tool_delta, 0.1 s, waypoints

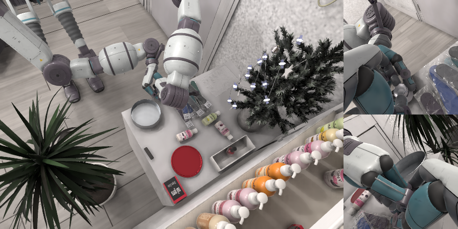R 63 918 484, 65 39 -65, -70 -1 -71, 9, tips 24 36 153, 24 75 155, 9 55 78. L 63 912 479, 1 100 -1, 40 -1 -92, 10, tips 27 -37 132, 26 -79 135, 9 -56 78. Camera 932, 10 91 39, 99 -11 0

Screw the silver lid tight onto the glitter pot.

R500500501501500500491t501531489i505473489m500500500 L500500502500500497490t500498499i501502500m500501501
